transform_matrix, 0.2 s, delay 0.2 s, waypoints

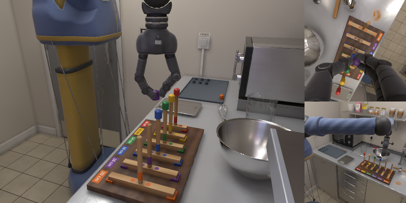R 650 -761 275, 0 2 -100, -97 -24 0, 8, tips 0 -17 175, 15 11 176, -15 16 178. Base. Camera 808 -1372 498, -25 89 -38, 96 27 0
matrix: 0.244 -0.970 0.001 0.650 -0.970 -0.244 0.016 -0.761 -0.015 -0.005 -1.000 0.275; gripper: 0.008; thumb: 0.000 -0.017 0.175; index: 0.015 0.011 0.176; middle: -0.015 0.016 0.178
base: 0.000 0.000 0.000

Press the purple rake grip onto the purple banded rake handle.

matrix: 0.253 -0.967 -0.005 0.647 -0.967 -0.253 -0.001 -0.815 0.000 0.005 -1.000 0.239; gripper: 0.000; thumb: 0.000 0.011 0.161; index: 0.015 -0.008 0.168; middle: -0.015 -0.012 0.164
base: 0.000 0.000 0.001
